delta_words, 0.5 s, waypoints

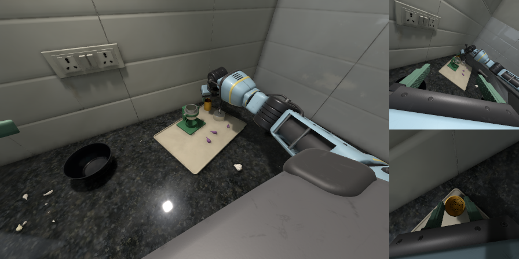R 81 439 697, -11 86 50, 98 0 22, 47. L -325 148 158, 44 30 85, 89 -24 -38, 110. Base. Head -27 45. Camera 514, 0 71 71, 100 0 0

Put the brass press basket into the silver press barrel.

R left 1 up 60 near 12 ccw 3 close 4
